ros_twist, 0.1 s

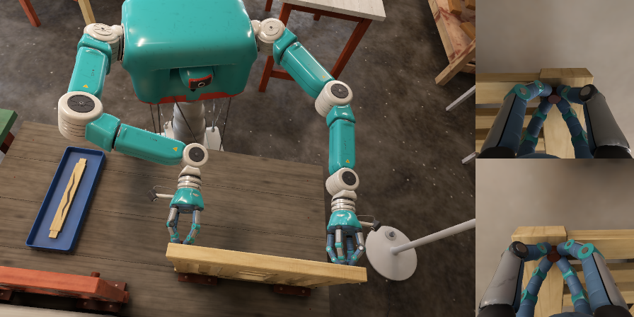R 689 -126 299, 96 -28 -9, 14 70 -70, 13, tips 0 -15 122, 13 0 122, 0 12 122, -13 0 122. L 819 251 302, 94 -34 -2, 26 66 71, 12, tips 0 13 123, 14 0 122, 0 -13 123, -12 0 123. Base. Camera 858 -135 1026, -44 23 -87, 23 96 14

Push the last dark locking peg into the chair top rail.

right_twist: {linear: {x: 0.000, y: 0.000, z: 0.000}, angular: {x: 0.00, y: 0.00, z: 0.00}}
right_gripper: {position: 0.014}
right_thumb: {thumb_x: 0.000, thumb_y: -0.031, thumb_z: 0.001}
right_index: {index_x: 0.021, index_y: 0.000, index_z: 0.001}
right_middle: {middle_x: 0.000, middle_y: 0.021, middle_z: 0.001}
right_ring: {ring_x: -0.021, ring_y: 0.000, ring_z: 0.001}
left_twist: {linear: {x: 0.000, y: 0.000, z: 0.000}, angular: {x: 0.00, y: 0.00, z: 0.00}}
left_gripper: {position: 0.012}
left_thumb: {thumb_x: 0.000, thumb_y: 0.022, thumb_z: 0.001}
left_index: {index_x: 0.022, index_y: 0.000, index_z: 0.001}
left_middle: {middle_x: 0.000, middle_y: -0.021, middle_z: 0.001}
left_ring: {ring_x: -0.021, ring_y: 0.000, ring_z: 0.001}
cmd_vel: {linear: {x: 0.000, y: 0.000}, angular: {z: 0.00}}
